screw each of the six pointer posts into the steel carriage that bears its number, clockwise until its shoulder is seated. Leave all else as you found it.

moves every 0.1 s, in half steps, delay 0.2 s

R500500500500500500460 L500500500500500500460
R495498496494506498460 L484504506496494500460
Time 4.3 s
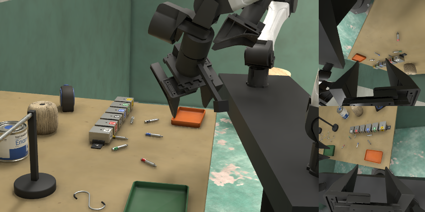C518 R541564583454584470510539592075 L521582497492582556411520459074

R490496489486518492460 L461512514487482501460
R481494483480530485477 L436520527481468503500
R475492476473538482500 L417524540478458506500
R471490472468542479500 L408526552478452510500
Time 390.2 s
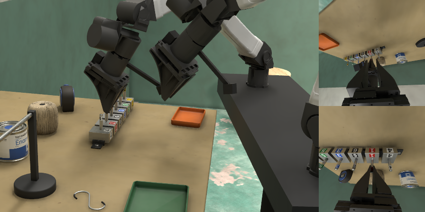C518 R472597534457589516471502404007 L507579508447580529449497414023

hold
hold
R500498500498496499500
R497494503497492501500
R497494501496488500500
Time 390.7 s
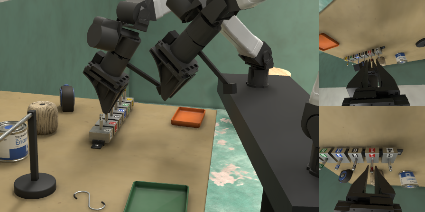C518 R471597534457589515471502404018 L507579508447580529449497414023

R497488501496486500500
R496484500495484502500
R495482502497482503500
R495482502495478502500
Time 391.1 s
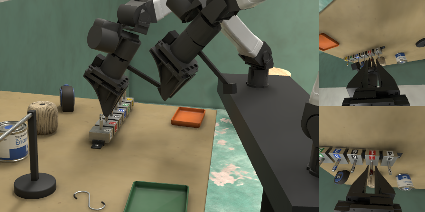C518 R472598534457590510480501402018 L507579508447580529449497414023

R496484500495474502500
R496488500495466502500
R496490498496456500500
R498488499496434500500
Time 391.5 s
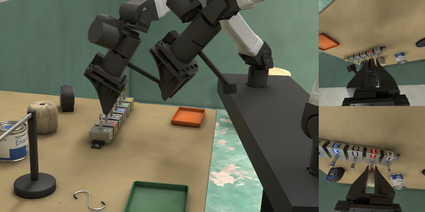C518 R471597534455590500498499400018 L507579508447580529449497414023

R498486499495412502500
R497490501498398504500
R497498501503392503500
R498498499507390505500
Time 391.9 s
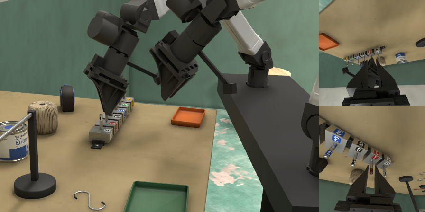C518 R471598534463590476550498414018 L507579508447580529449497414023

R496498498506394507500
R494502498504426506500
hold
R499514502503492499500
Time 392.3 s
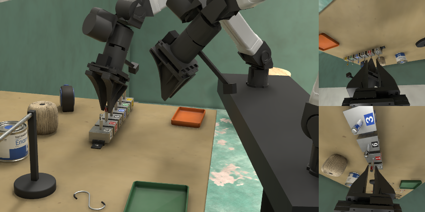C518 R471596534481590460594505466018 L507579508447580529449497414023

hold
R498510504501502498482
R500508500497536497500
R504508495493582495500
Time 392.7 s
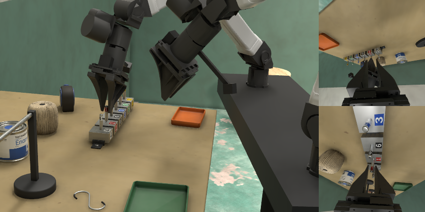C518 R471597534482590461594505467016 L507579509447580529449497414023

R500508500494612493500
R500508500494620493500
R498504499494622493500
R498500499492618494511
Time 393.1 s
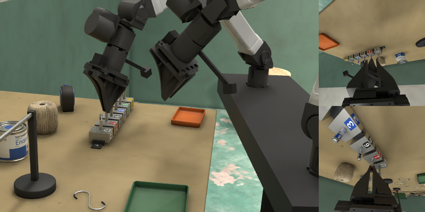C518 R472597533462590478544497410007 L507579509447580529449497414023

R497502501493548497500
R497506501498460499500
R499504502507398505500
R499494502507380509500
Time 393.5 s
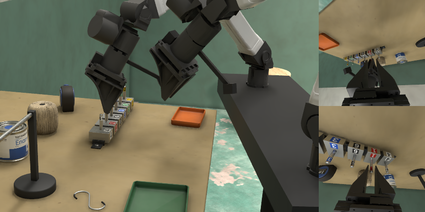C518 R471598534461590482532496405018 L507579509447580529449497414023

R498486499506374511500
R496482498506382511482
R498486495501454507500
R499500493496542500500
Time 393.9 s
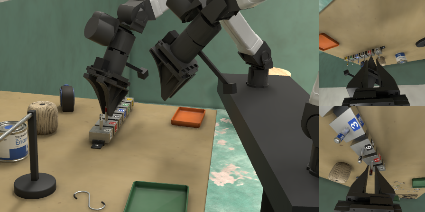C518 R472597534478590463590504457008 L507579509447580529449497414023

R498506495493602495500
R498506495493620495500
R495502496492622494500
R493498495489616495511
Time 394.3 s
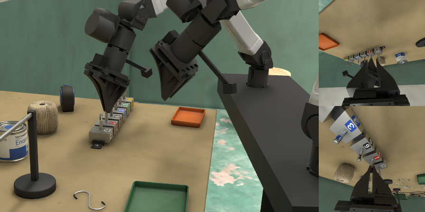C518 R472597534464590476553498415007 L507579509447580529449497414023

R492498499493548497500
R490502502499458502500
R496504500506398507500
R497498501509378510500
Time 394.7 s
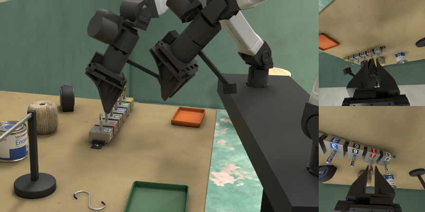C518 R471597534461590482533495406018 L507579509447580529449497414023

R497486501508376512500
R496482498506384511482
R495486496501456507500
R499500493496542500500
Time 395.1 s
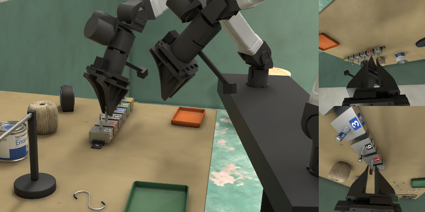C518 R472597534477590464587503452013 L507579509447580529449497414023

R497506497492602494500
R497504497492622494500
R495502496492622494500
R495498496491616496511
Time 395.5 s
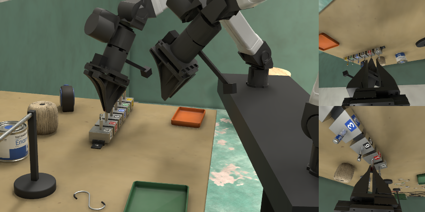C518 R472597534463590479544497410007 L507579509447580529449497414023

R494498499493548497500
R493502501497460501500
R494502499504400506500
R498496499507380509500
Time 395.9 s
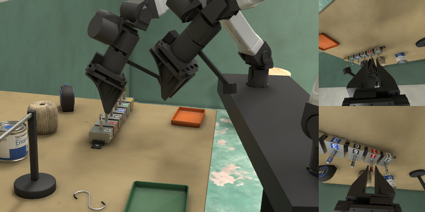C518 R471597534460590485524495403018 L507579509447580529449497414023

R499486497506374511500
R499484497506382511482
R498486495501454507500
R500496489494542499500
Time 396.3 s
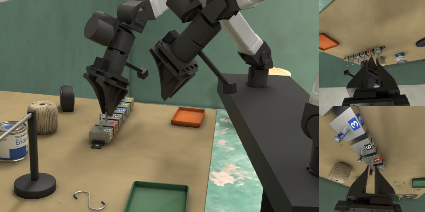C518 R472598534477590464587503452010 L507579509447580529449497414023

R498498495493602497500
R498498495493620495500
R495494496492624494500
R493488495489616495511
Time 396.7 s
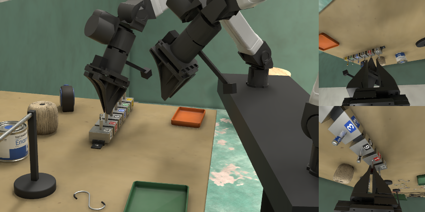C518 R472598534465590476553498415007 L507579509447580529449497414023

R492490499492548499500
R492494503498460504500
R495496502506400507500
R498490499507380509500
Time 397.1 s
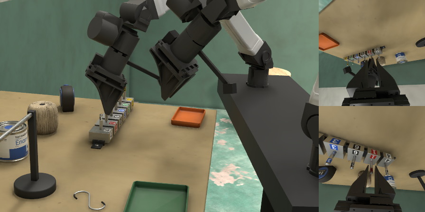C518 R471598534461590483533496406018 L507579509447580529449497414023

R497482497506378511500
R496482498505382513482
R495486496501452507500
R500496489494542498500
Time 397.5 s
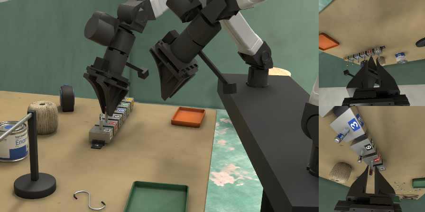C518 R472598535477590464587504452009 L507579509447580529449497414023

R497498492493602495500
R496498494493620497500
R494494493490624498500
R493490495488618497511
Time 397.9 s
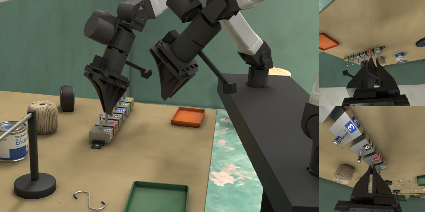C518 R472598534465591476554498416007 L507579509447580529449497414023

R490490498492548499500
R491494500498460504500
R494498499505398509500
R496492498507376509500
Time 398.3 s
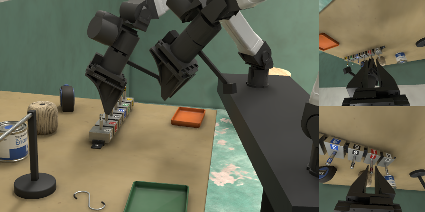C518 R471598534461590483533496406018 L507579509447580529449497414023

R496484498506376511500
R496482498505382513482
R495490496501454507500
R499498493496544498500
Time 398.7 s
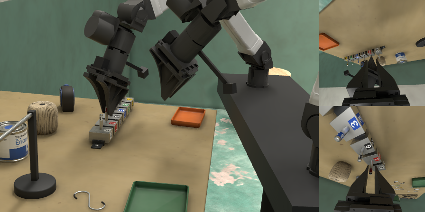C518 R472598534477590463588503452014 L507579509447580529449497414023

R498502495492602494500
R498502495492620494500
R498498495492622494500
R495492496489616495511
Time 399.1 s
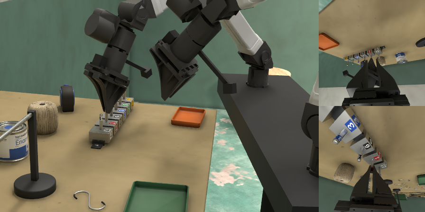C518 R472597534464590476553498415007 L507579509447580529449497414023

R494494499493548497500
R493500501499458502500
R496502500506396507500
R497496501509378510500
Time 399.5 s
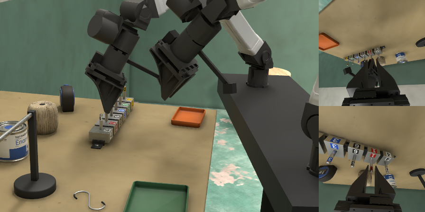C518 R471597534460590485524495403018 L507579509447580529449497414023

R497486501508374512500
R498482499506382511500
R494482498502416510500
R493492497499460506500
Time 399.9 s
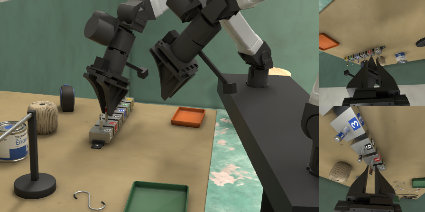C518 R472597534477590464588503452018 L507579509447580529449497414023

hold
R499508502
hold
R499508502501504498482
